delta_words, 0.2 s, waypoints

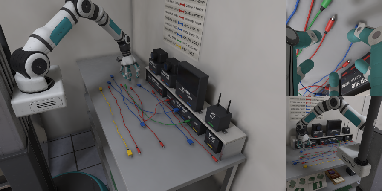R -78 656 1291, 21 97 -15, 98 -21 -1, 72, tips 0 -44 147, 42 -14 147, 26 36 147, -26 35 147, -43 -13 147. Base. Camera 755, 0 53 85, 100 0 0

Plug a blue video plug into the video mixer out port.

R right 17 down 7 away 8 tipaway 5 cw 16 tipleft 2 open 1t500500500i500500500m501500500r500500500l500500500 B500500500
